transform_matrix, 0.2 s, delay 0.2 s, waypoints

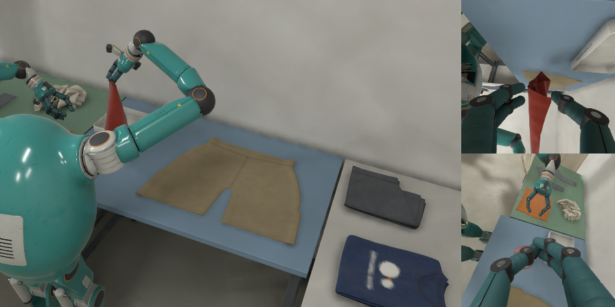R 429 -75 1212, 16 60 -78, 95 13 29, 0, tips 0 -5 146, 12 0 146, -12 5 149. L 453 142 1000, -12 -82 -56, 99 -12 -4, 40, tips 0 29 145, 12 -28 146, -12 -28 146. Base. Camera -1027 -789 2093, 79 14 -60, 23 -97 9
right matrix: -0.277 0.948 0.157 0.429 0.787 0.130 0.603 -0.075 0.552 0.291 -0.782 1.212; gripper: 0.000; thumb: 0.000 -0.005 0.146; index: 0.012 0.000 0.146; middle: -0.012 0.005 0.149
left matrix: 0.039 0.992 -0.123 0.453 0.565 -0.123 -0.816 0.142 -0.824 -0.038 -0.565 1.000; gripper: 0.040; thumb: 0.000 0.029 0.145; index: 0.012 -0.028 0.146; middle: -0.012 -0.028 0.146
base: 0.000 0.000 0.000

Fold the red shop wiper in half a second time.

right matrix: -0.311 0.941 0.130 0.426 0.774 0.172 0.610 -0.077 0.552 0.291 -0.782 1.212; thumb: 0.000 0.011 0.138; index: 0.012 -0.009 0.142; middle: -0.012 -0.010 0.141
left matrix: 0.052 0.988 -0.145 0.453 0.557 -0.149 -0.817 0.138 -0.829 -0.038 -0.558 1.001; gripper: 0.036; thumb: 0.000 0.025 0.145; index: 0.012 -0.025 0.146; middle: -0.012 -0.025 0.146
base: 0.000 0.000 -0.001
